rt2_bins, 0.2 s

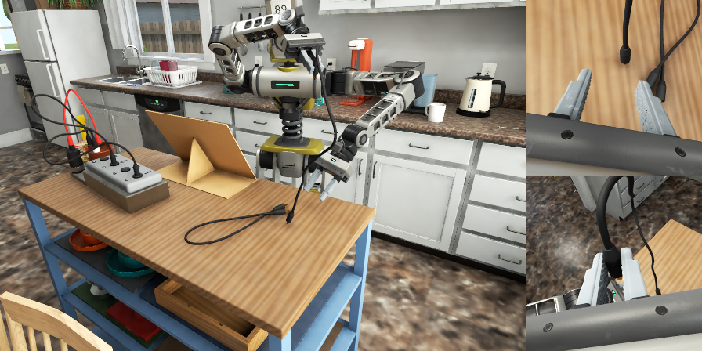R 519 186 1350, 69 48 -54, 57 -82 0, 17. L 566 205 998, 54 -47 -70, -52 -84 16, 50. Base. Camera 1483 342 1471, -87 -28 -41, -30 95 -3

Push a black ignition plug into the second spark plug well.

0 128 128 128 128 128 128 255 139 117 122 129 156 131 140 128 128 128
